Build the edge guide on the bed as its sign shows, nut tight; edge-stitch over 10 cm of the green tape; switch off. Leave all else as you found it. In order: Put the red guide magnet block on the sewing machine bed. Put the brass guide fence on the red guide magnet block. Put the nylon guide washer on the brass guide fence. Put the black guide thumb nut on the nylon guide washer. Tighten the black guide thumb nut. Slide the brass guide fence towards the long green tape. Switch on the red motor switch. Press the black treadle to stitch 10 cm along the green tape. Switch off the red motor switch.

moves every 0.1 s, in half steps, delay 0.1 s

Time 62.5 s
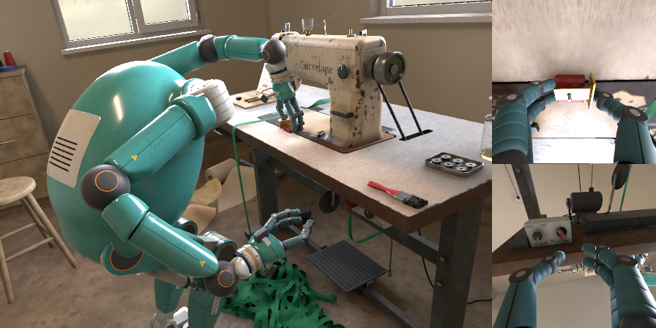C523 R521619435580487558441500581026t500478645i512521647m488521647e423576414 L527591534516598507461500592049t500533645i512466646m488466647e466532585

hold
L498506501500500500500t500488498
Lt500496501i500505501m500505500
Lt500512505i500491504m500493503
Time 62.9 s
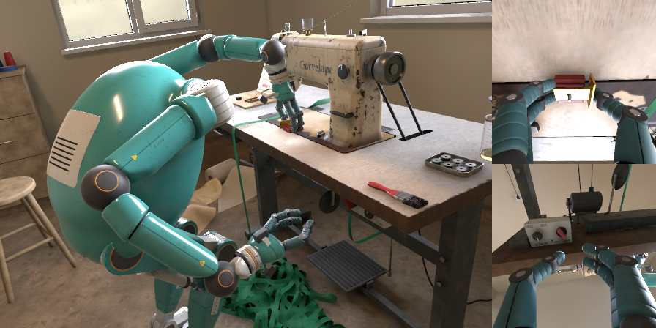C523 R521620435580487558441500581026t500478645i512521647m488521647e423576414 L527591534518598508461499592050t500533645i512466646m488466647e466532585

Lt500528504i500470503m500475503
L498504501t500538499i500465500m500463500
Li500471499m500467497
Lt500518495i500482496
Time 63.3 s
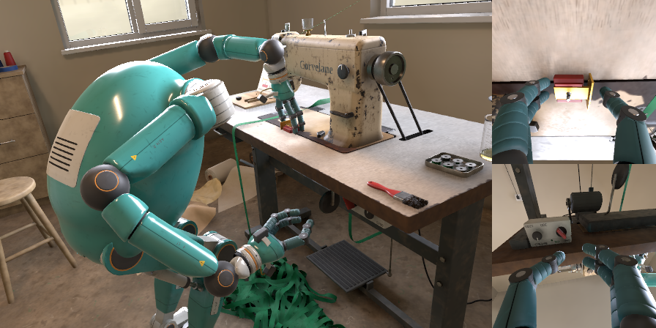C523 R521619435580486558441500581026t500478645i512521647m488521647e423576414 L526591534518598508461500592093t500556650i512447651m488446650e466532585

Lt500508498i500487496
Li500488496
Lt500501500i500493498
Lt500498500i500503500m500502500
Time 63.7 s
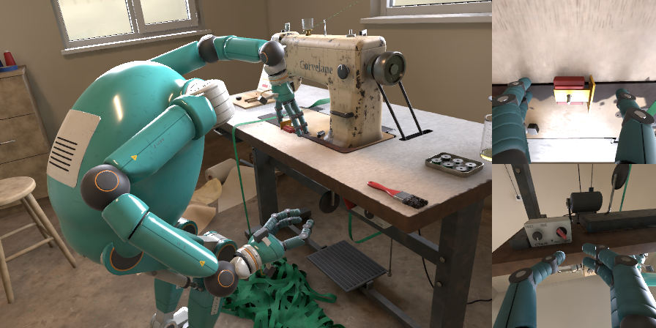C523 R521619435580487558441500581026t500478645i512521647m488521647e423576414 L526592534517598508461499592126t500574646i512426646m488427647e466532585

L500490500502500499500t500489500i500514501m500511500
L497480499503500496500t500489500i500514501m500512500
L487466500502500495500t500490499i500512500m500511499
L472456503503500494500t500493500i500511500m500511500
